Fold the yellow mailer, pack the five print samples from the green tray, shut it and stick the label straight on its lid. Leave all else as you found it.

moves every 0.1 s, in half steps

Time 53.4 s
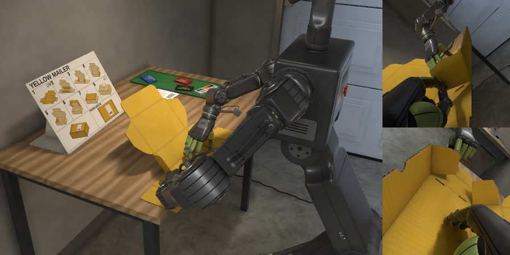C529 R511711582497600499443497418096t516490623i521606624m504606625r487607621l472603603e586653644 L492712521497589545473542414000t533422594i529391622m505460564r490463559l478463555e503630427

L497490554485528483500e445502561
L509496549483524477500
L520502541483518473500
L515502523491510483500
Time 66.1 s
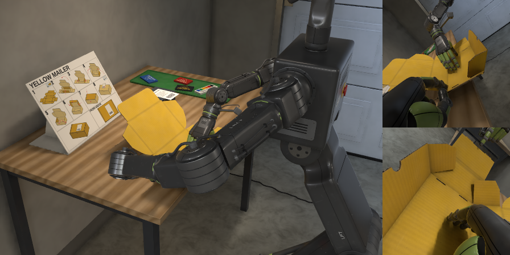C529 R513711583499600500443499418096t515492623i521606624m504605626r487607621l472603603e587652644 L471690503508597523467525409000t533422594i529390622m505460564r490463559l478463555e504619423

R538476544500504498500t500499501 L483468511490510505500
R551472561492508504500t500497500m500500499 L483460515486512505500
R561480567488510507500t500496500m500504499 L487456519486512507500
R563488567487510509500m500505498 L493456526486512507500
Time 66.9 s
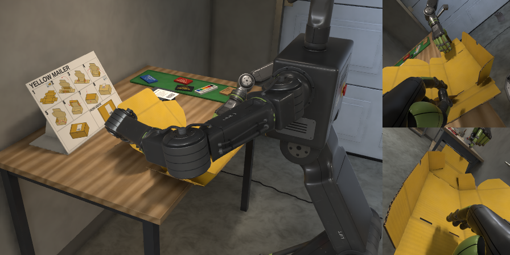C529 R537705610486598484434479428096t515488623i521606624m504606625r487607621l472603603e622636653 L470676515504600508456509411000t533422594i529390622m505460564r490463559l478463555e496616431

R573500554491516514500 L532478544
R572504544495516516500 L528480540
R553504529497512512500 L519486527500500500500
R531502518500508506500 L511492515
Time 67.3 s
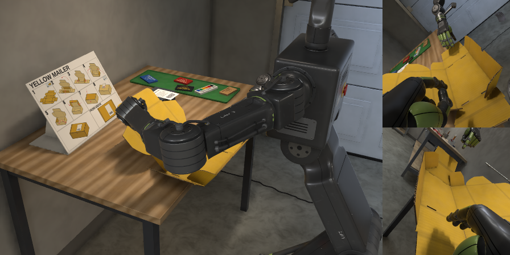C529 R549705619475595483429470436096t515488623i521606624m504607625r487607621l472603603e637625652 L475673522503600507456508411000t533422594i529390622m505460564r490463559l478463555e494615434

R521502511500506504500 L508496508
R522500509500504504500 L506494506
R521500511500504504500 L508494506
R523500511498506504500 L510494509498500500500
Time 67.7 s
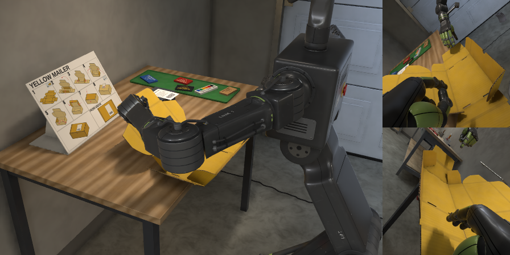C529 R553706622471594484428468439096t515488623i521606624m504607625r487607621l472603603e639621651 L476672524504600507456508411000t533422594i529390622m505460564r490463559l478463555e493615434

R523502511498506504500e516488495 L510494509
R518502507500504504500e516498493 L506496506
R516502505500504504500e514502493 L504496504
R514500505e519504491 L504496502
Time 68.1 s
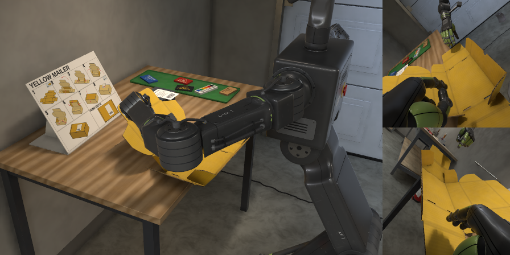C529 R557706623468593484427465442096t515488623i521606624m504607625r487607621l472603603e642619650 L477671526504600506456507411000t533422594i529390622m505460564r490463559l478463555e492615436

R516498507500502502500e521504489 L506496502
R516498507500504502500e521502489 L506496502
R514500507500504502500 L504496502
R512500507502502502500 L504496502
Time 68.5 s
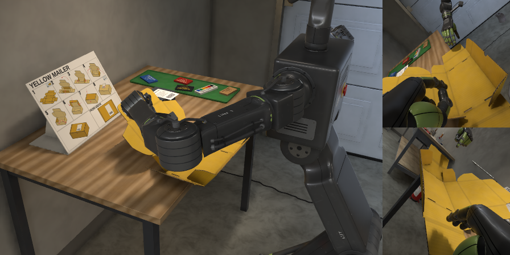C529 R559706625466593485426464443096t515488623i521606624m504607625r487607621l472603603e646620648 L478671527504600507456507411000t533422594i529390622m505460564r490463559l478463555e492615436

R508498504502502502500
L502498500
hold
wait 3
R502498498
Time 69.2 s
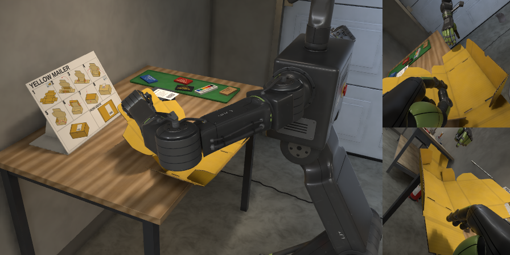C529 R560706625466593485426464444096t515488623i521606624m504607625r487607621l472603603e648620647 L478671527504600507456507411000t533422594i529390622m505460564r490463559l478463555e492615436

R502498496 L502498496
hold
L502498496
hold
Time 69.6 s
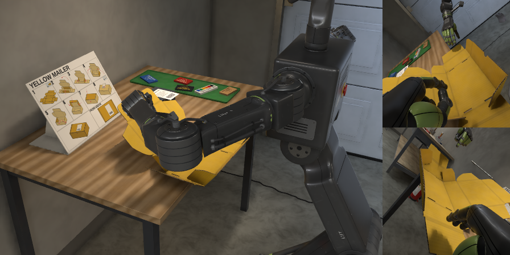C529 R560706625466593485426464443096t515488623i521606624m504607625r487607621l472603603e648620647 L478671527504600507456507411000t533422594i529390622m505460564r490463559l478463555e492615436

hold
Lt500501501
Lt499512513i498501501m500501508r500501502
Lt496536527i496502501m500495533r500503521l501504509
Lt490562530i494504502m499469554r498483552l500498535
Lt487568518i494504502m499435550r496445559l496468552
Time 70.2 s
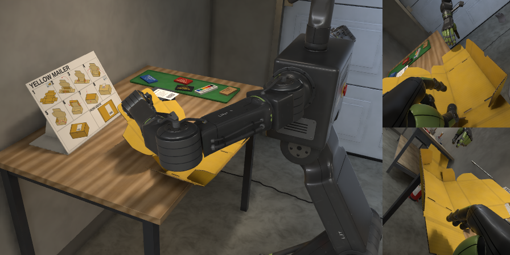C529 R560706625466593485426464444096t515488623i521606624m504607625r487607621l472603603e648620647 L478671527504600507456507411015t529454621i525392623m505456599r490466584l480467568e492615436

Lt487554503m499440527r497430538l491437539
Lt491533496i499501501r499453511l494436511
Lt495516496m500487499r501482499l498465496
Lr500491499l500486494
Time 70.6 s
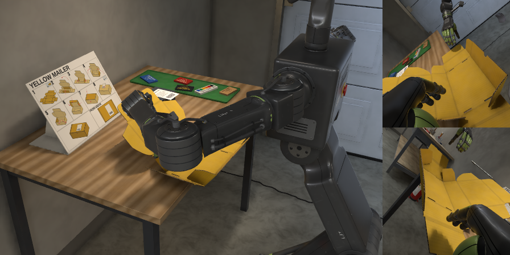C529 R560706625466593485426464444096t515488623i521606624m504607625r487607621l472603603e648620647 L478671527504600507456507411096t516510624i521394624m504396626r487400623l471401605e492615436

Lr500493499l500495497
hold
Rt502501501i500502499
Rt526518503i501510495m500506499r500501500 Ll501501501
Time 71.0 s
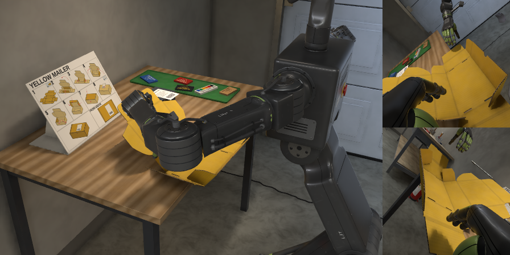C529 R560706625466593485426464443096t516488623i521606624m504607625r487607621l472603603e648620647 L478671527504600507456507411096t515512623i521395625m504393625r487394622l471396602e492615436

Rt553547493i502520490m500519496r499511496l498504497
Rt556575473i504531478m500530490r498519492l495507495 Ll501501501
Rt525588455i504527478m500536481r496530482l491514489 Ll500499499
Rt492571458i504518482m500523485r496522485l490518483
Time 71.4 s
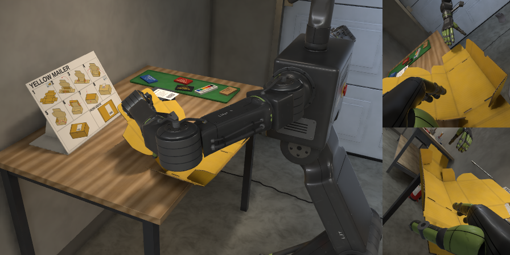C529 R560706625466593485426464444061t579561601i525635607m504638615r485628613l468608600e648620647 L478671527504600507456507411096t515512623i521395625m504393625r487393622l472397603e492615436

Rt480542474i502508491l492514486
Rt491515489m500504496r499504496l496507492
Rt493501503i501497503m500486510r500496503
Rt492491513i502485512m501431518r502464518l501486509
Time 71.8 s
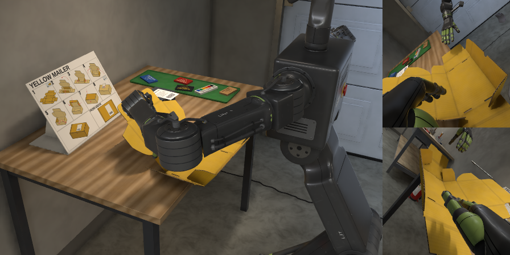C529 R560706625466593485426464444028t562600576i527639602m504647608r483639603l461619590e648620647 L478671527504600507456507411096t515512623i521395625m504393625r487393622l473399604e492615436

Rt483484517i503481514m501396485r505414505l509444512
Rt476480515i502480512m501413450r507405461l516420483
Rt480487507i501486507m501461443r506438441l513438456
Rt488493502i500494502r502482456l510476455
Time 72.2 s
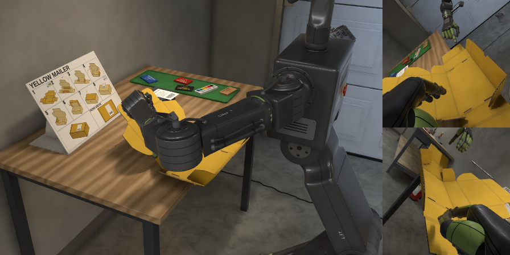C529 R560706625466593485426464444000t537581595i529612622m505540575r490536578l475539578e648620647 L478671527504600507456507411096t515512623i521395625m504393625r487393622l473399604e492615436

Ri500496501m500500490r500500485
Rt499498501i500502498m500500496r500501494l501501493
Rr500502495
Rt500499500i501504497 L502498500
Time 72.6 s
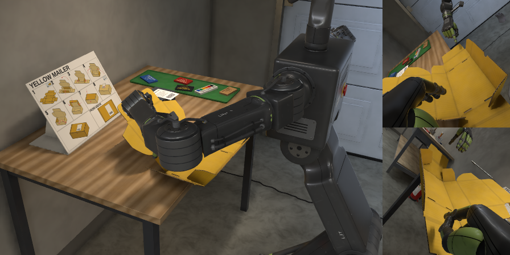C529 R560706625466593485426464444000t533578595i528606624m506540564r490537560l478538555e648620647 L478671527504600507456507411096t515512623i521395625m504393625r487393622l473399604e492615436

R506500494500502502500i501504497l500500499 L513500513500502502500
R513504489500504506500t500500499i501504497 L526504531
R521510481502508508500e546536460 L539506552498500500500
R529512476503510510500e563544441 L551508565
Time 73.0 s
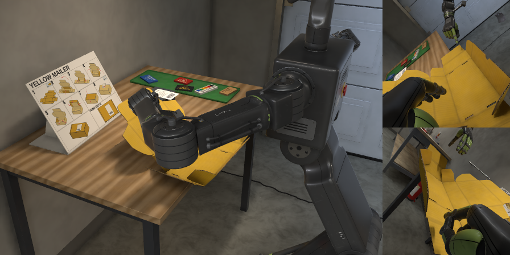C529 R562708623462592487425461446000t533578595i529606624m506540564r490538558l478538554e654624642 L483672533503600506455506411096t515512623i521395625m504393625r487393622l473399604e489615440

R532514472503512512500e566548429 L554508569498500502500
R532516470501512514500e562550419 L554510569e469496560
R530516470501510514500e557548413 L553516567498500502500
R528516469501510512500e547544412 L547524565
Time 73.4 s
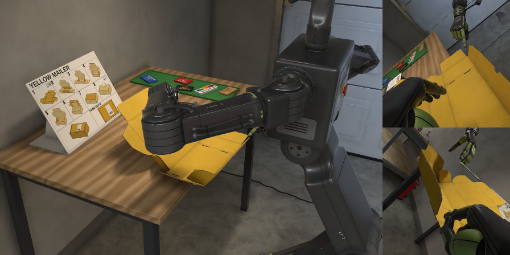C529 R569711617452587492425454452000t533578594i529606624m506540564r490538558l478538554e667635625 L495675549502600503455504411096t515512623i521395625m504393625r487393622l473398604e482615454

R518516471502508508500e532536430 L535546554498500500500
R505512474502506506500e516528453 L522566541
R495510476e505522472 L511578529498500502500
R491510478e499520484 L503582520
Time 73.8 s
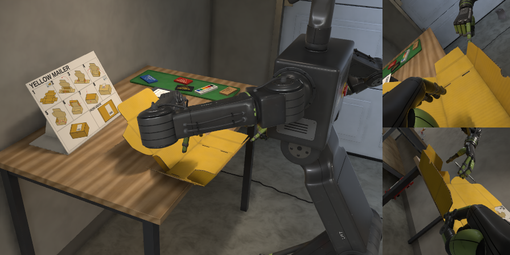C529 R571715612447585495425451455000t533578594i529606624m506540564r490538558l478538554e672642613 L500689559501600501455501411096t515512623i521395625m504393625r487393622l473398604e479621466

R487508479e495520488 L501580518498500502500
R487508477e495520488 L501576514
R487510477e494516494 L501562510500498502500
R487510479 L500548504500498502500
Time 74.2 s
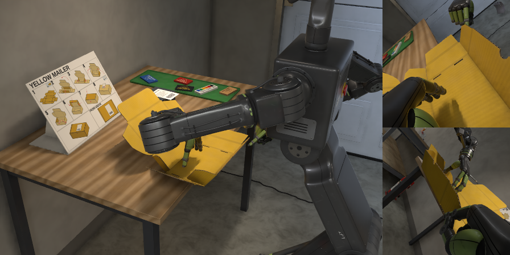C529 R568717607447585495425451455000t533578594i529606624m506540564r490538558l478538554e671646611 L500705562500600499455500411096t515512623i521395625m504393625r487393622l473398604e479629473

R489508481 L500536500
R493506484 L500532498
R497502490 L500520498
L500506498
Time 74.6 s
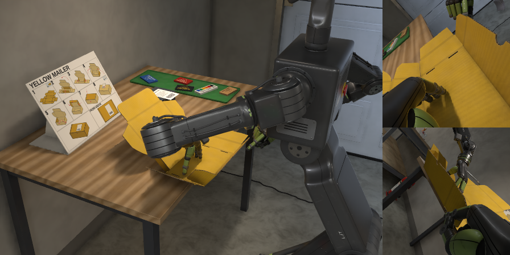C529 R566719604448585495425451455000t533578594i529606624m506540564r490538558l478538554e670648610 L500712562500600499455499411096t515512623i521395625m504393625r487393622l473398603e480633475

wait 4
R500498498
L500500498
L500506500
L500512500
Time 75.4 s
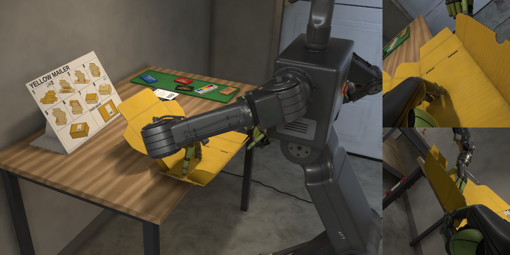C529 R566719604447585495425451455000t533578594i529606624m506540564r490538558l478538554e670648610 L500713563500600500455500411096t515512623i521395625m504394625r487393622l472398603e480634475

L500514498
L500516496m499499500
hold
hold
Lt501500500m498498501
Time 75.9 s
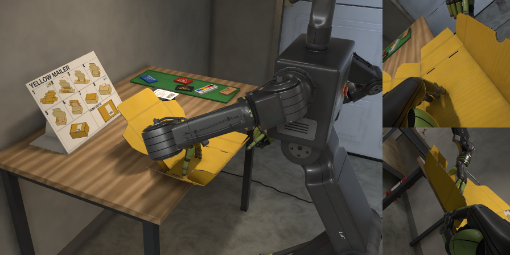C529 R566719604447585495425451455000t533578594i529606624m506540564r490538558l478538554e670648610 L500713563500600502455501411096t515513623i521395625m505395625r487393622l472397603e481634474

hold
Lm498497501
Lt501499500
Lm498497501
L500516496
Lm498497501
Lm498496501
Lt501499500
Lt501498500
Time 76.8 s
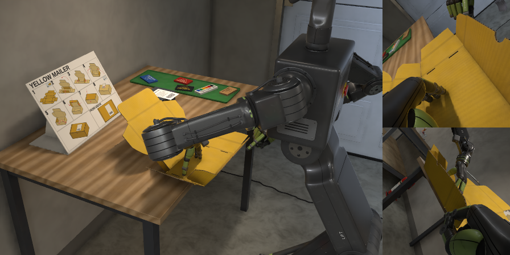C529 R566719604447585495425451455000t533578594i529606624m506540564r490538558l478538554e670648610 L500713563500600502455502411096t515512622i521395625m504394625r487393622l472397603e481634474

Lt502497500
Lt502496501
L500514498m497496500
hold
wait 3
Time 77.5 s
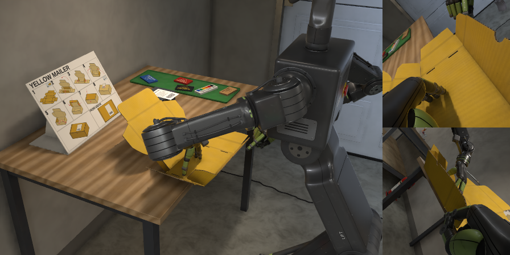C529 R566719604447585495425451455000t533578594i529606624m506540564r490538558l478538554e670648610 L500713563500600501455501411096t515512622i521395625m504393625r487393622l472397603e481634474

R496498502
R485490509500498500500
R475480517500494500500
R469476520502492498500 Lm498498501
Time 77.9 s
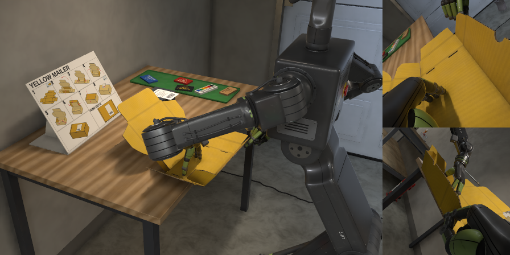C529 R562716606448585494427452452000t533578594i529606624m506540564r490538558l478538554e668648615 L500713563500600501455501411096t515511622i521395625m504392625r487393622l472397603e481634474

R465476520502492498500
R461476516500488498500i500504497 Lm498499501
R457476512500482496500i500505497e450480575
R456478506500480494500i500506496e440474581 Lm499500500
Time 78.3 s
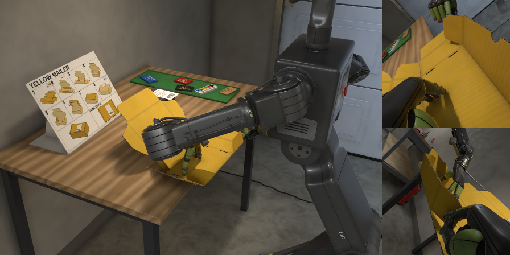C529 R555712609450586490430454445000t533578595i529605625m506540564r490538558l478538554e659644629 L500713563500600501455501411096t516511623i521395625m503392626r487393622l472397603e481634474

R456478500500478492500i500507495e436478571 Lm500501500
R454480494499476488500i500506495e433492557 L502516496
R455484488495474486500i500505496e434510541
R455486482493472484500i500505497e432524528 Lm500501501
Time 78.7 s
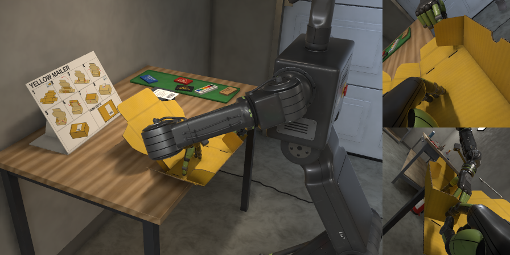C529 R545708607463590479438459433000t533578594i529609620m506540564r490538558l478538554e645643642 L500713563500600501455501411096t516511622i521395625m504392625r487393622l472397603e481634474

R457490476493472482500i500506497 Lm500502501
R466496470491478480500i500507497
R474500465487482475500i500502500
R482504461485486473500i500499501 Lt500496501m500503502
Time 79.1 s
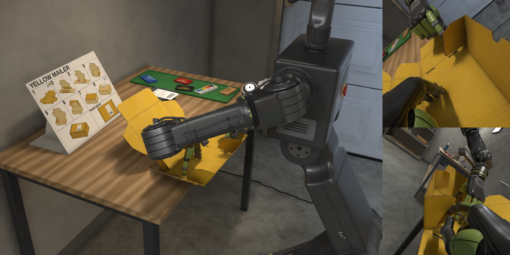C529 R539708600483593467444463426000t533578594i528613618m506540564r490538558l478538554e631651644 L500713563500600501455501411096t516512622i521395625m504392625r487393622l472397603e481634475

R488506461487488471500i500498502
R496508462494488470500i500499501 Lt499496501
R502508466500490470500i500499501
R503504474505492472500i501499501 Lm499504502
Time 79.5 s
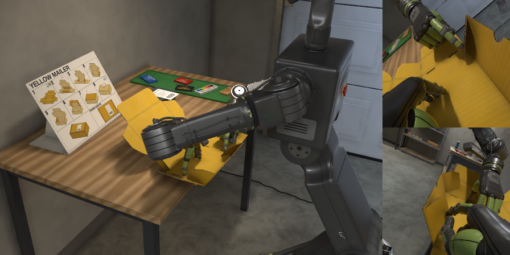C529 R539710592507592463442473423000t533578594i528611620m506540564r490538558l478538554e619656644 L500713563500600501455501411096t516512623i521395625m504392625r487393622l472397603e481634474

R503498482509494478500i501501500
R503496490507496488500i501499501
Lt499496500
hold
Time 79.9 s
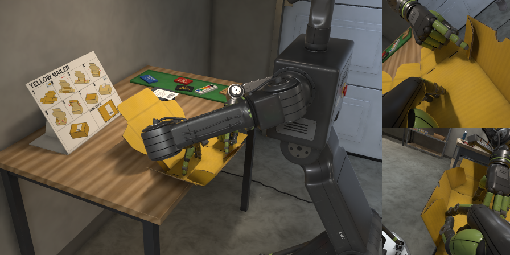C529 R540710591515593466442481421000t533578594i529611621m506540564r490538558l478538554e615657644 L500713563500600502455501411096t516511622i521395625m504392625r487393622l472397603e481634474

Ri500498501 Lt498495501m500505501
hold
Ri500498501 L502514496
R500500502498502504500 L502514494m500505501
R498500508491504514500
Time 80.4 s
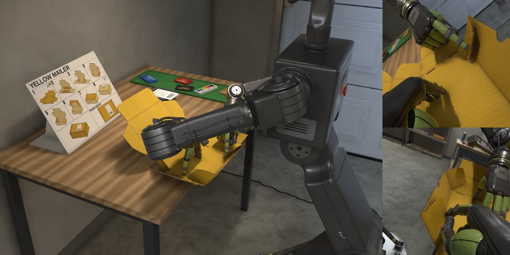C529 R539710591514593465442479421000t533578594i529610622m506540564r490538558l478538554e616657644 L500713563500600501455501411096t516512622i521395625m504393625r487393622l472397603e481634475

R497498518491508524500
R499494528498510530500
R500490534504510530500 Lm500505502
R506488536509510528500i500499500
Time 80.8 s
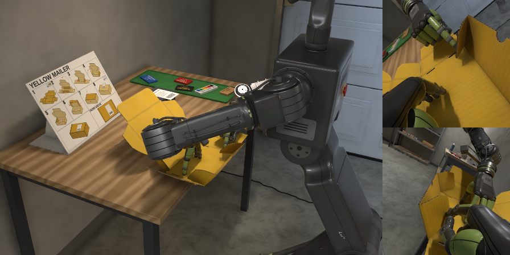C529 R538708597492593463443466426000t533578594i529609622m506540564r490538558l478538554e624654644 L500713563500600501455501411096t515511622i521395625m504393625r487393622l472397603e481634475

R512490535513512529500 L502516494m500506502
R518492533515514529500i500501499
R526494533513518525500e558454503
R534500534509524519500e560450499 Lt498495501
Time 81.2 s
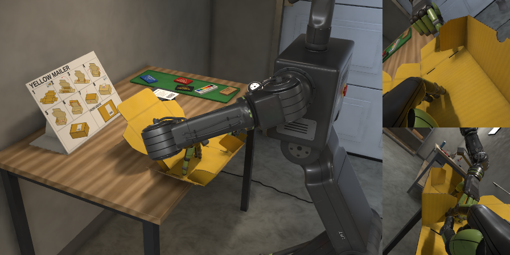C529 R541707605470592475442461428000t533578594i529609621m506540564r490538558l478538554e637646644 L500713563500600501455501410096t515512622i521395625m504393625r487393622l472397603e481634475

R540502542505524510500e552452497
R541498558502516498500e536450504
R537496564499508490500e515452511 Lm501506502
R529496554499504490500e508464508
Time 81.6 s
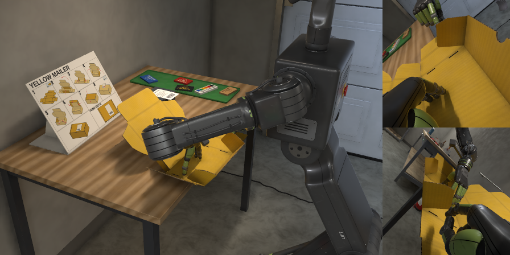C529 R550706617466592480434462435000t533578594i529610621m506540564r490538558l478538554e645635645 L500713563500600501456501410096t515511622i521395625m504393625r487393622l472397603e481634475

R518496537500502492500e504476506
R507498514500502496500e498490504
hold
hold
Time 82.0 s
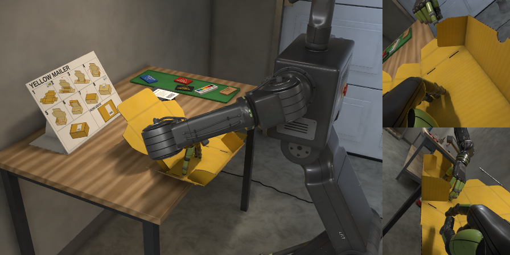C529 R552706622469593481432464436000t533578594i529610621m506540564r490538558l478538554e646632646 L500713563500600502456501410096t515511623i521395625m504394625r487393622l472397603e481634475

hold
hold
Lt499496501
hold
hold
hold
Lm500505501
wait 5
Lt500496501
Lm500504502
hold
R498500500
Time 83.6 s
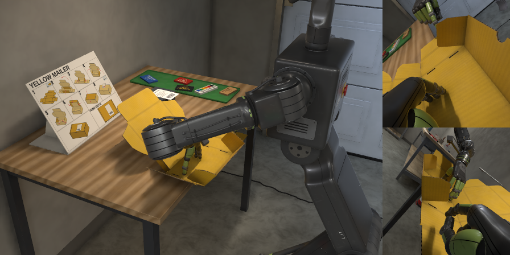C529 R552706622469593481432464436000t533578594i529610621m506540564r490538558l478538554e646632646 L500713563500600502455501411096t515511623i521395625m504394625r487393622l472397603e481634475

R483502513498496492500
R462502532495492482500
R445504549493488476500e438576499 L500516492t500497500
R437508557491486472500e412594493
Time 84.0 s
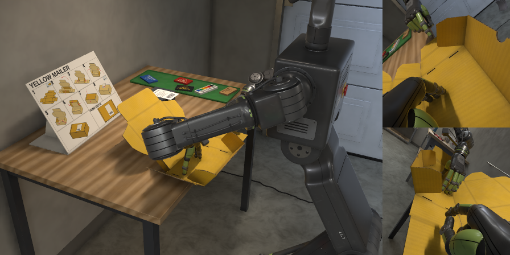C529 R544708630483595475432470433000t533578594i529610621m506540564r490538558l478538554e637641646 L500713563500600501455501411096t515510623i521395625m504393625r487393622l472397603e481634475

R431510560492486468500e384578498
R427508560494486468500
R421506554496488470500
R415506546499488474500
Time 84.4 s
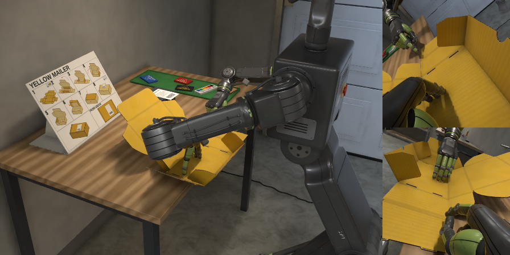C529 R529710642508595468432482428000t533578594i529610621m506540564r490538558l478538554e608654646 L500713563500600501455501411096t516511622i521395625m504393625r487393622l472397603e481634474

R419506526501490480500
R430508504501494486500
R449514477502496492500
R468516456502498498500 Lm500506502
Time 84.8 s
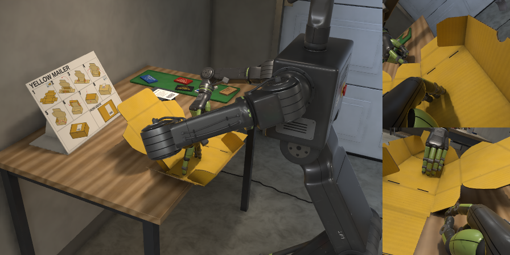C529 R516713641519593469434489425000t533578594i529610621m506540564r490538558l478538554e583654642 L500713563500600501455501411096t516511622i521395625m504393625r487393622l472397603e481634474

R492504454500500504500
R514486463495502510500 Lm500506501
R526478469489502515500i500500501 Lm499506501
R532480470485502521500 Lt499497501
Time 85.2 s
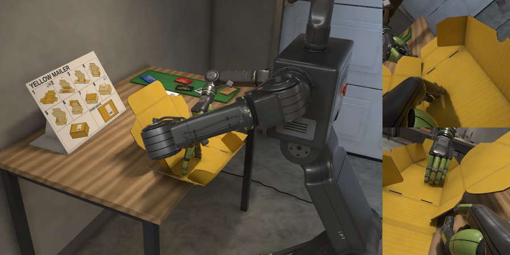C529 R518711633511593464435479427000t533578594i528610622m506540564r490538558l478538554e591658642 L500713563500600501455501411096t515511622i521395625m504393625r487393622l472397603e481634475

R528480465489504523500i501500500 L502514492
R520480459495504524500i501501499e564508503
R511482452501504524500i502501499 L502516492
R503482448507506526500i502502499
